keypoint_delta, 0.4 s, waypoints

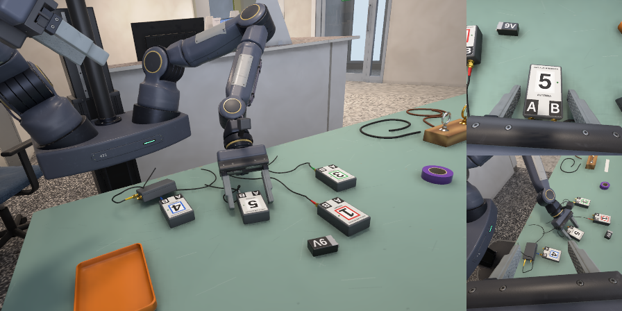R -232 18 476, 49 67 55, 75 0 -66, 74. L 7 343 533, 12 67 -73, -99 0 -16, 74. Camera 362, -4 40 92, 100 9 0

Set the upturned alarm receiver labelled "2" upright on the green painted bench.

R500500500 L490356566
